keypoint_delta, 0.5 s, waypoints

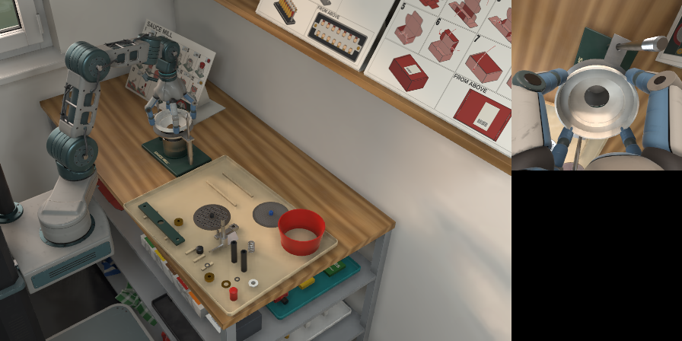R -280 1104 1655, 0 100 0, 96 0 28, 120, tips 0 -69 157, 70 0 158, 0 70 158, -70 0 158. Base. Camera 1263, 0 63 78, 100 -1 0

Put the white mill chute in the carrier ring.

R499511501514500503486500495t500518500i474500499m500472499r527500499
